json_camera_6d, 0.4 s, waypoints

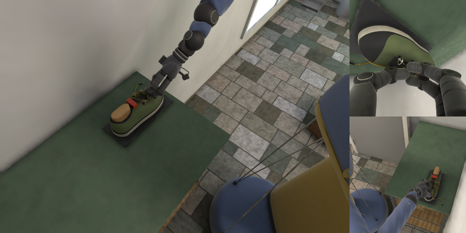R -103 -97 867, -65 68 34, 8 51 -86, 0, tips 0 -8 157, 15 7 160, -15 6 159. Base. Camera 792, 5 -54 -84
{"arm": {"position": [-0.103, -0.097, 0.867], "rotation": [0.753, 0.531, 0.388, 0.082, 0.510, -0.856], "gripper": 0.000, "thumb": [0.000, -0.008, 0.157], "index": [0.015, 0.007, 0.160], "middle": [-0.015, 0.006, 0.159]}, "base": [0.000, 0.000, 0.000]}

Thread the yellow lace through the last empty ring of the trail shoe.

{"arm": {"position": [-0.099, -0.094, 0.872], "rotation": [0.775, 0.379, 0.507, 0.203, 0.610, -0.766], "gripper": 0.000, "thumb": [0.000, -0.007, 0.157], "index": [0.015, 0.006, 0.159], "middle": [-0.015, 0.006, 0.159]}, "base": [0.000, 0.000, 0.000]}
